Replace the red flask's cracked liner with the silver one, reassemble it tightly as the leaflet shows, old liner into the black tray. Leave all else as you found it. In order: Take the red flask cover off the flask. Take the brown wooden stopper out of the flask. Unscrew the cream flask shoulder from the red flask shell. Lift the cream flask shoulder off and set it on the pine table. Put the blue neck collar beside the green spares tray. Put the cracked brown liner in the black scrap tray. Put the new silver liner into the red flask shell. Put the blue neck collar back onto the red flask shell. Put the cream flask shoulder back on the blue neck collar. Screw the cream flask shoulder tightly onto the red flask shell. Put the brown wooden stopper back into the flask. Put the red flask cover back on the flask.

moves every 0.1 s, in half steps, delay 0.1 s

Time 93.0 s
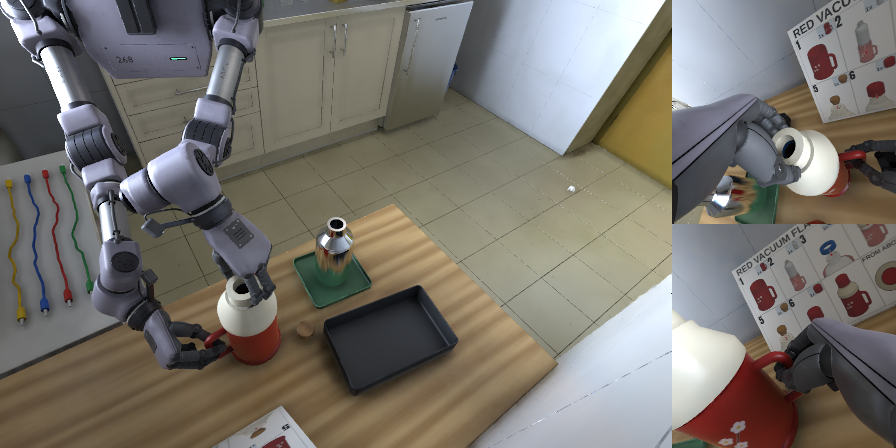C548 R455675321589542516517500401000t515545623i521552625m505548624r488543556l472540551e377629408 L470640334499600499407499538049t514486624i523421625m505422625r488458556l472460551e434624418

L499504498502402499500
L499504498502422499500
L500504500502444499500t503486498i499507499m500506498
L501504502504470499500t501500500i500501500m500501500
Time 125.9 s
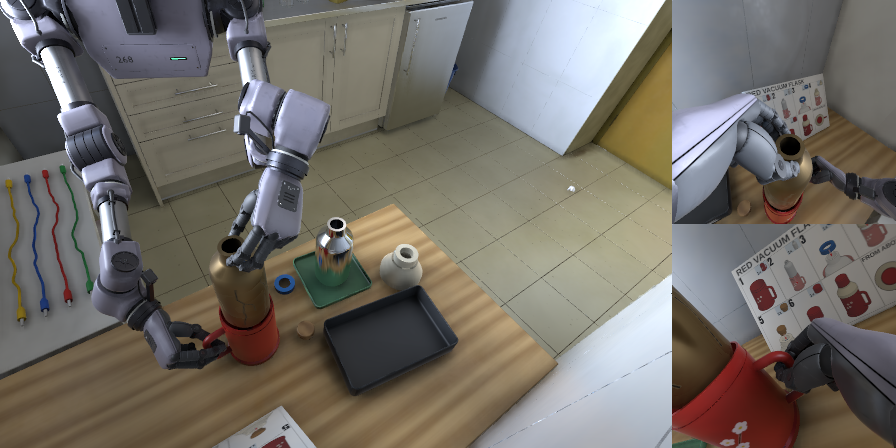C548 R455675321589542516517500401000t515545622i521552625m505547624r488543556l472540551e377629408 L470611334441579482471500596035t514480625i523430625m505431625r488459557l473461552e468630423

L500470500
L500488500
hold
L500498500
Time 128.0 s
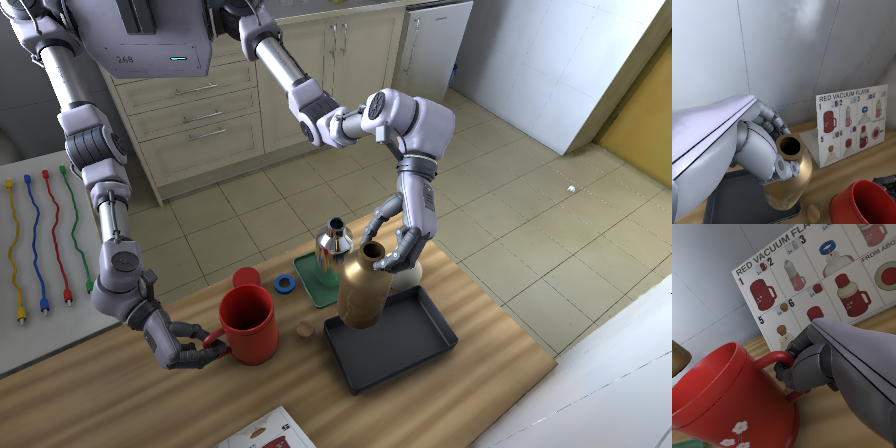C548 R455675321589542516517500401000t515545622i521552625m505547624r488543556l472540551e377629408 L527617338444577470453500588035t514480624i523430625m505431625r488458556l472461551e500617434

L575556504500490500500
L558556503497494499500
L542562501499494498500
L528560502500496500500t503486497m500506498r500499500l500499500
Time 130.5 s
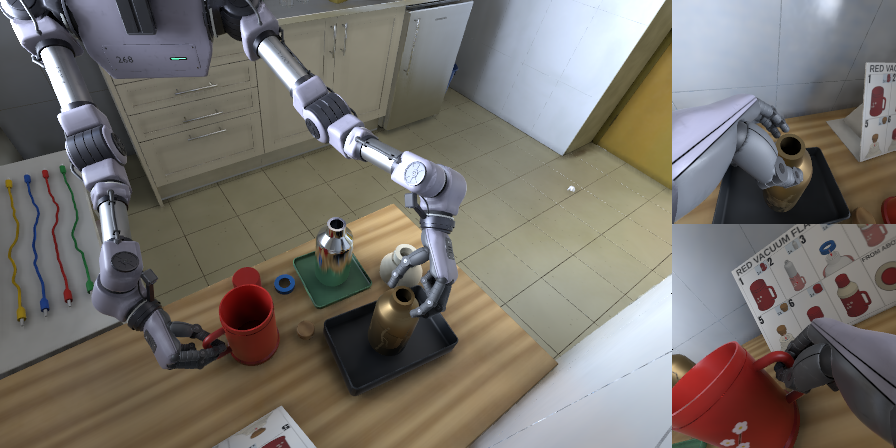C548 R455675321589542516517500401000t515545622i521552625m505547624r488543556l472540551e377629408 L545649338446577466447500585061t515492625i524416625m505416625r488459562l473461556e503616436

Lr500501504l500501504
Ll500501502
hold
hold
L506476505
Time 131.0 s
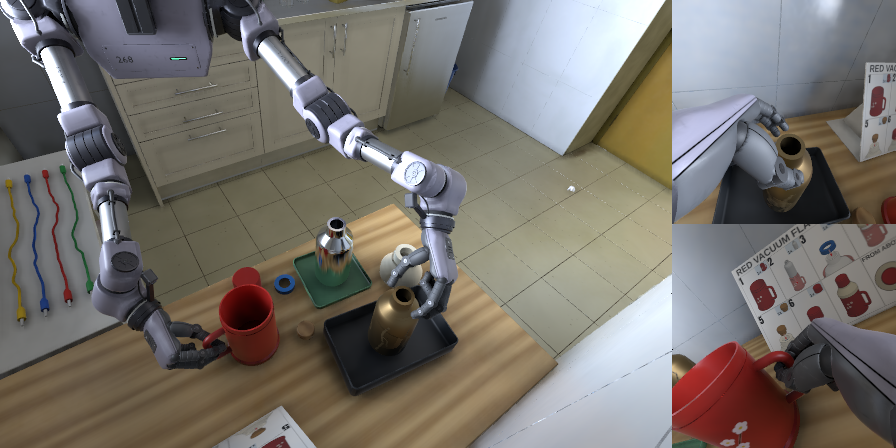C548 R455675321589542516517500401000t515545622i521552625m505547624r488543556l472540551e377629408 L545649338446577466447500585062t515492624i524415625m505415625r489460565l473462559e503616436

L510452512500498500500
L501454529502494499500
L482466548502492499500r500500501
Rt503520490i499487494 L459484568502488499500
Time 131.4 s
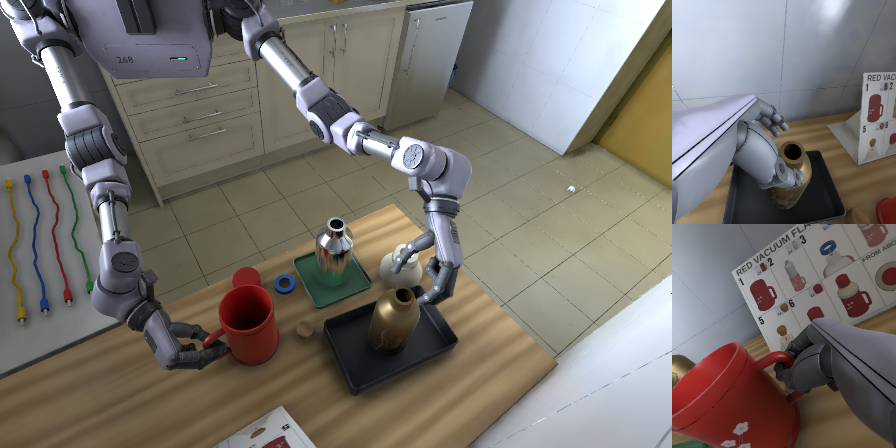C548 R456674321589542516517500401000t515546622i521552625m505547624r488543556l472540551e377629408 L545640342447577464444500583062t515492624i524415625m505415625r489460565l473462559e505618440

Rt502512495i499491497m500494497 L446498580502484499500
Rt501507497i499494497m500498498 L437504587502482499500
Rm500497498 L435504586502484499500
Rt501509497i499492497m500496498 L435504586504484499500
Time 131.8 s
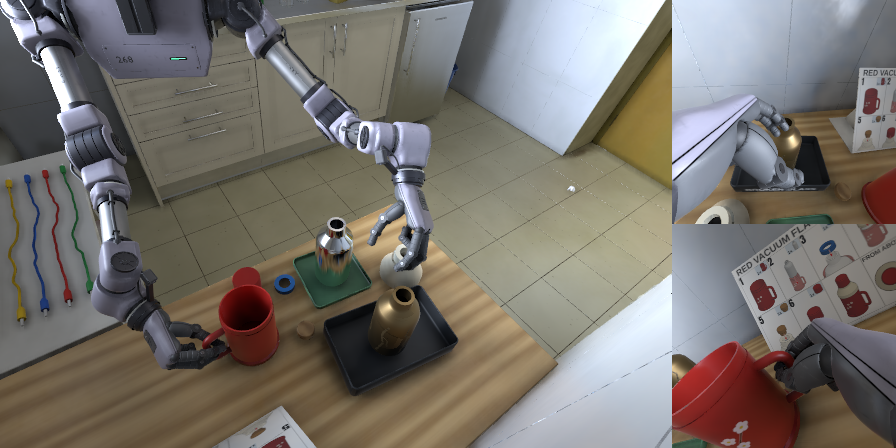C548 R455674321589542516517500402000t515545623i521553625m505548624r488543556l472540551e377629408 L534639359454579459434500575062t515492624i524415625m505415625r489460566l473462559e509634463

Rt502512495i499491497m500495497 L439504584504484499500
Rt502515494i499489496m500493496 L441504579502484499500
Rt502518492i499488495m500491495 L444504574502486499500
Rt503520490i499487494m500490494 L454502561502488499500
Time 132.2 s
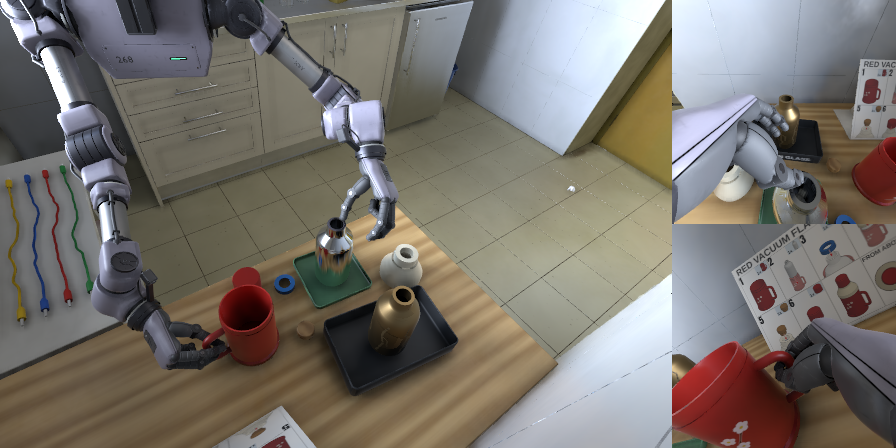C548 R455674321589542516517500402000t515545623i521553625m505547624r488543556l472540551e377629408 L520640377461580455425501566062t515492624i524415625m505415625r489460566l473462559e514636489

L468500544503492501500
Rt502511495i499491496m500495497l500501499 L483500524
Rt501508497i499492497m500496498 L492500509500500500500
Rt501507497i499493497m500498498 L496500501500500500500
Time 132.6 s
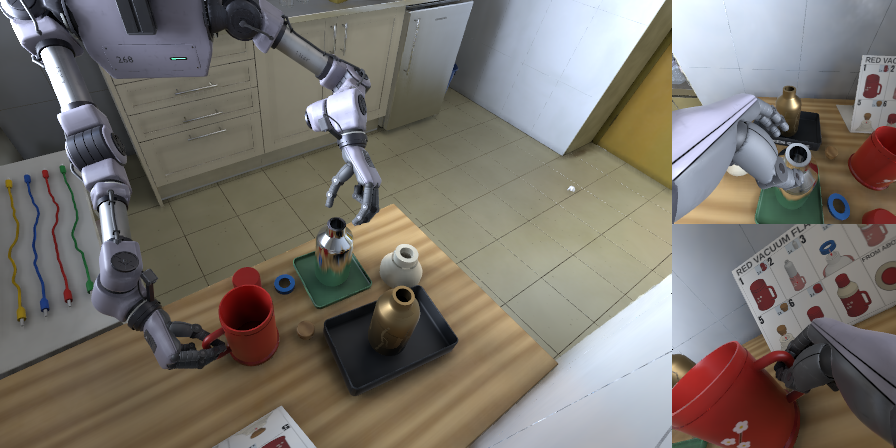C548 R456675321589542516517500401000t515545622i521553625m505547624r488543556l472541550e377629408 L514640385464581454421500562062t515492624i524415625m505415625r489460566l473462559e519627502

Rt501510496i499491497m500496497 L498502501
Rt502513494i499490496m500495496
hold
Rt501508497i499493497m500497498
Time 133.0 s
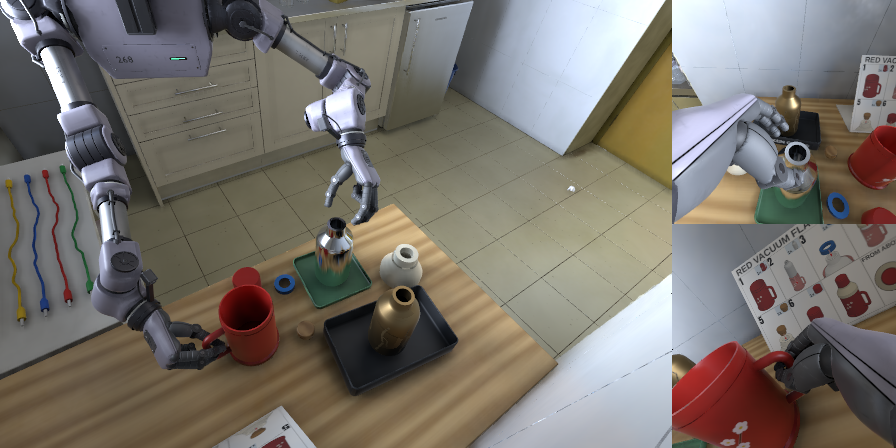C548 R455675321589542516517500401000t515545622i521553625m505547623r488543556l472541550e377629408 L514640385464581454421500562062t515492624i524415625m505415625r489460566l473462559e519627502

Rt501508497i499492497 L496514493
Rt501511496i499491497m500495498 L491530486t500499500i500501500m500501500
Rt502515494i499489496m500494497l500500501 L486538483t500496500i500505500m500504500
Rt502517492i499488495m500492496 L488534487t500492500m500508500
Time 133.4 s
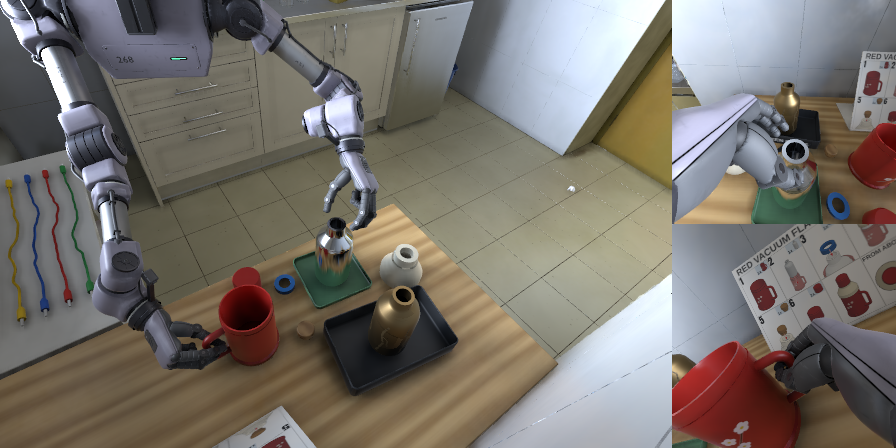C548 R455675321589542516517500401000t515545623i521553626m505547624r488543556l472541550e377629408 L513644383464581454421500562061t515492624i524416625m505415625r489460566l473462559e514635499

Rm500492495 L495520491t500490500i500505500m500505500
Rt501508497i499492497m500496498 L499510496t500496500i500505500m500505500
Rt501507497 Lt500497500i500505500m500504500
Li500501500m500502500r500500499
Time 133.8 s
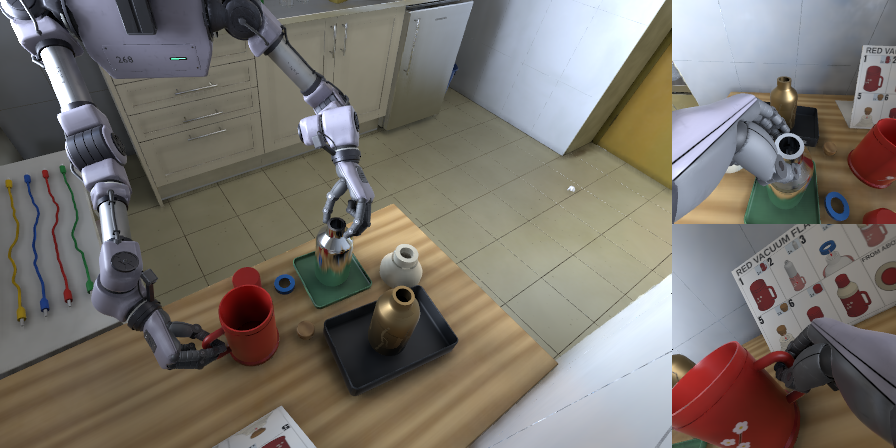C548 R455674321589542516517500401000t515545623i521553626m505547624r488543556l472541551e377629408 L512648382464581454421500562045t515483625i523423625m505423625r489460566l473462559e506644495

Rm500497498 L500500500t500501500i500501500
Rt501509497 Lt500498500i500503500m500503500
Rt501512495i499490496m500496497 Lt500495500i500505500m500505500
Rt502515493i499489495m500494496 Lt500495500i500505500r500500501
Rt501509497i499492497m500497498 Lt500495500i500505500m500505500
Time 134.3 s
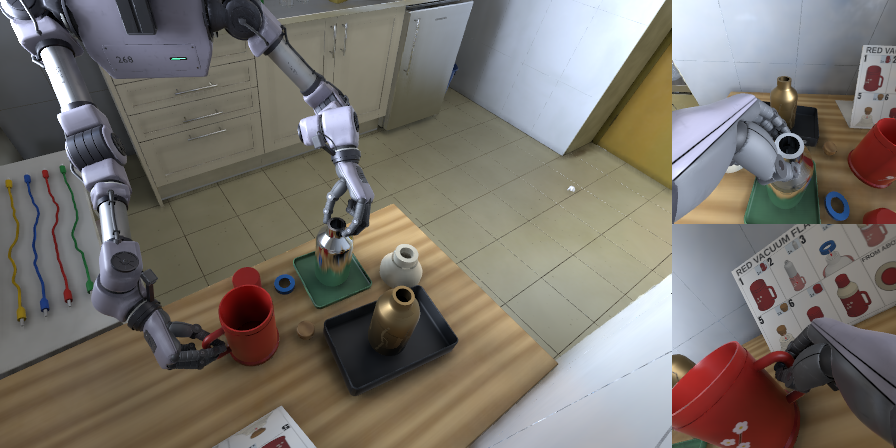C548 R455675321589542516517500401000t515546622i521553626m505547624r488543556l472541551e377629408 L512648382464581454421500562038t515481625i523427626m505428625r489460566l473462559e506644495

Rt501507497 Lt500498500i500501500m500501500
Rt501510496i499491496m500495498 Lt500492498i500503499m500503499r500500499l500500499
Rt502513495i499489496m500495497 Lt501486497i500505499m500505498r500500497l500500497
Rt502516493i499488495m500493496 Lt501484497i499507499m500506498
Rm500494496 L500482500t501486497r500500497
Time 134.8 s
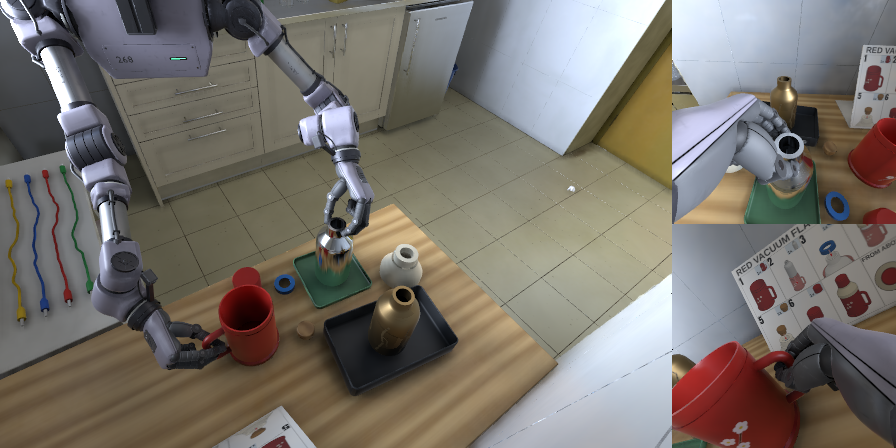C548 R455675321589542516517500401000t516546623i521553626m505547624r488543556l472541551e377629408 L512648382464581454421500562036t515479624i523427625m505428625r489460564l473462557e506644495

Rt501507497i499492497m500497498l500500499 L500460500t501485497i499509498m500507498r500500497l500500498
L502440499t502486497m500508498l500500498
L502426499r500500497l500500498
Rm500498499 L502426499i499508498r500500497l500499498
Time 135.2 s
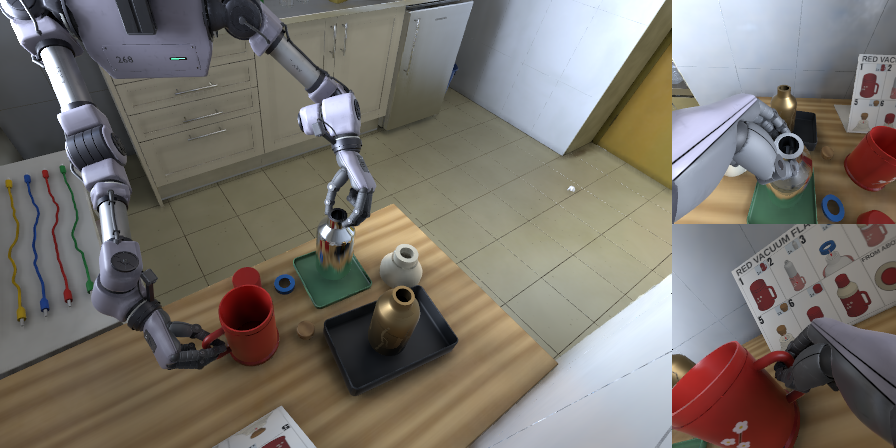C548 R455674321589542516517500401000t516545623i521553626m505547624r488543556l472541550e377629408 L512639382464581454421500562036t514479624i523428625m505429625r489460561l473462555e510639494

L500430500
Rt501509497m500497499l500500501 L500444500t502485497m500507498r500499497l500499498
Rm500497498 L499458498
Rt501508497 L499476498
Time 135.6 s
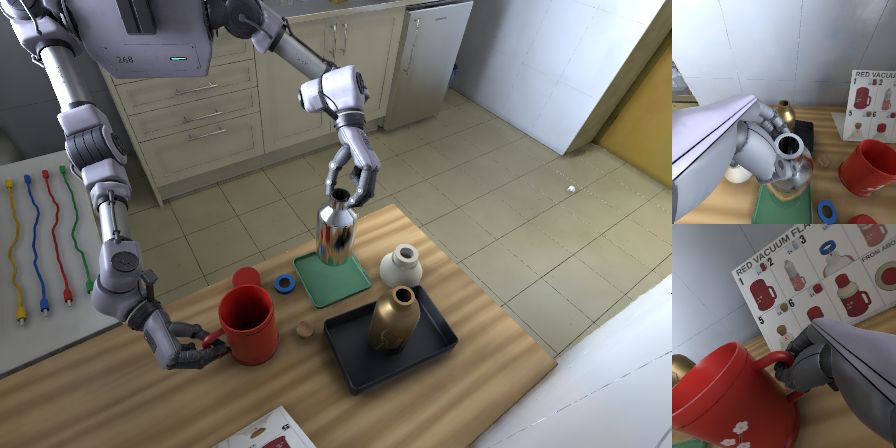C548 R455674321589542516517500401000t516545623i521553626m505547624r488543556l472541551e377629408 L512626382464581454421500562036t515479624i523428625m505429625r488459558l473461553e518630491

L500486500r500499499l500499499
Rm500496498
hold
Rm500497498
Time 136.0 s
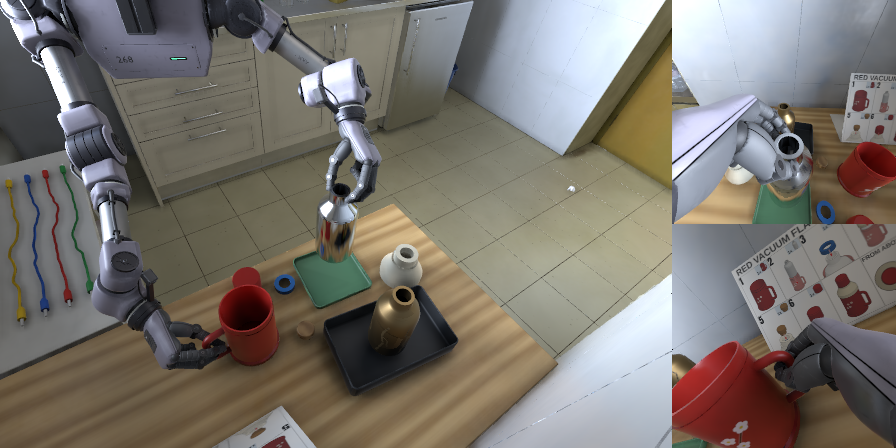C548 R455675321589542516517500401000t516545623i521554626m505547624r488543556l472541551e377629408 L512623382464581454421500562036t515479624i523428625m505429625r488458556l472460552e519629490

hold
hold
L496494493
L486486483498502501500
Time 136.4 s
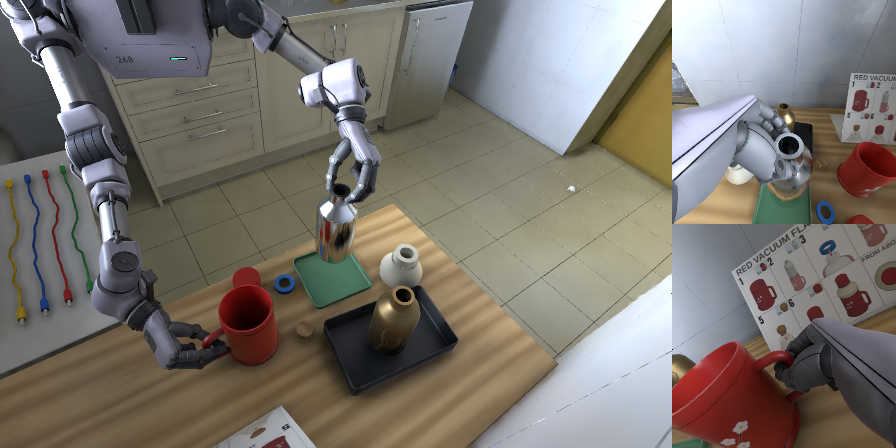C548 R456675321589542516517500401000t516545623i521554626m505547624r488543556l472541551e377629408 L512623381464581454421500562036t515479624i523428625m505429625r488458556l472460552e518630488

Rt501509496i499491496 L474478471
Rt501512495i499490496m500496497 L466470460500504500500
Rt501509496i499491496m500497498 L453462446500506500500
Rt501512495i499490496m500496497 L444458436498508501500
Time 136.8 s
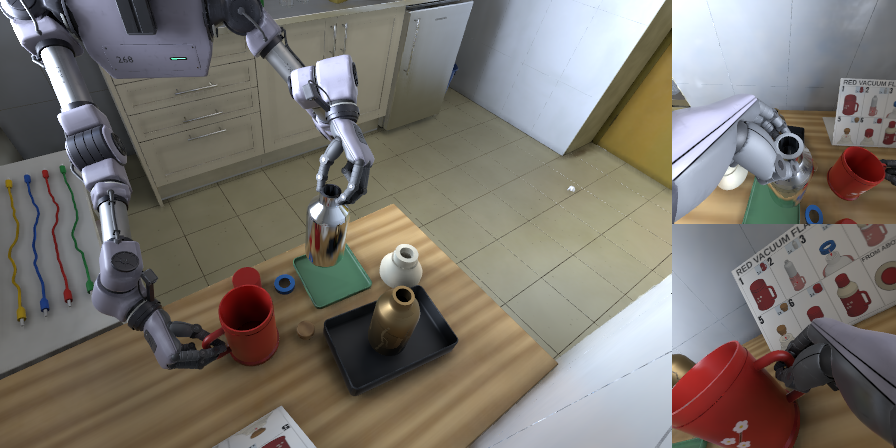C548 R455675321589542516517500401000t515546623i521554626m505547623r488543556l472541551e377629408 L504617373462580454423500564036t515479624i523428625m505429625r488458556l472460552e501642464

Rt501508497i499492497m500497499 L435456428498508501500t503485497r500499499l500499499
Rt501510496i499490497m500495498 L430458426500508500500
Rt502513495i499489496 L428466424500508500500
Rt502516493i499487495m500492496 L427472420498508501500
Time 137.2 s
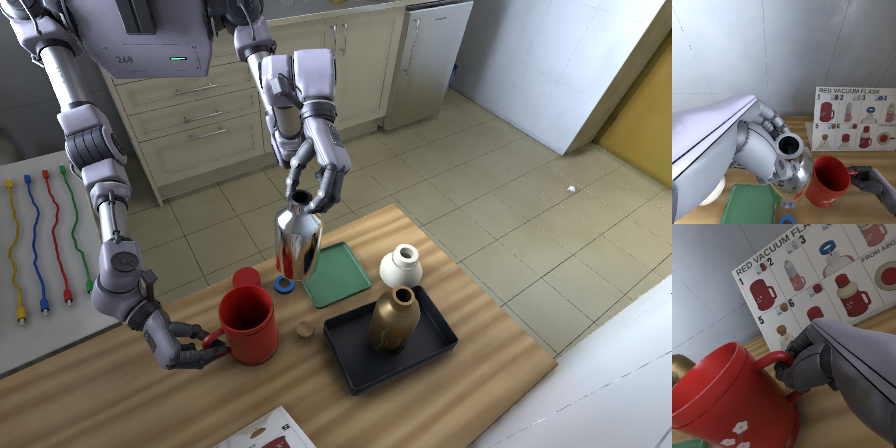C548 R455674321589542516517500401000t516546623i521554626m505547624r488543556l472541551e377629408 L492609359459580456427500568036t515479624i523428625m505429625r488457555l472460551e481642441

Rt501510496i499490496m500495498l500500499 L430480424498508501500
Rt501508497i499492497m500496498 L435486426498508501500
Rt501510496i499490496m500495497 L444490436498506501500
L451494446498504501500
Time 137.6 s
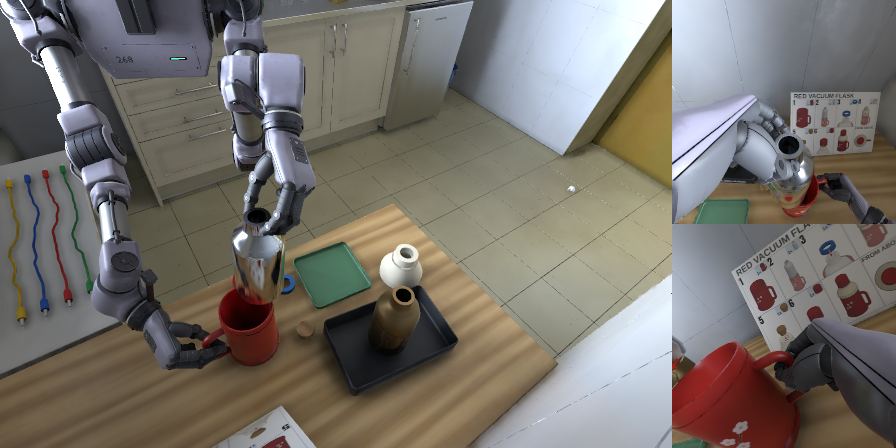C548 R455675321589542516517500401000t516545623i521554626m505546624r488543556l472541550e377629408 L477606342455579458432500573036t516479624i523428625m505429625r488457555l472459551e460634425

Rt501511495 L465498463498502501500
L478498476498502501500
L489498487
Rt501512495
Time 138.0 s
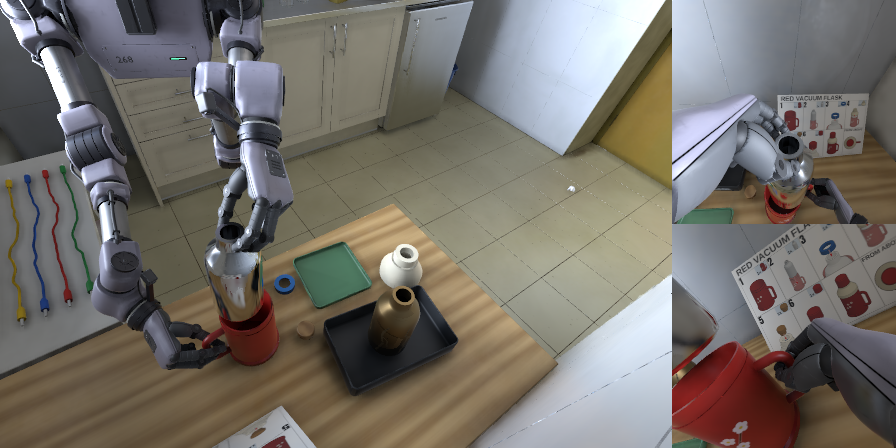C548 R455675321589542516517500401000t516545623i521553626m505546624r488543556l472541550e377629408 L470605335454579459433500574036t516479624i523428625m505429625r488457555l472459551e451630420

L499498498
hold
hold
L501516502
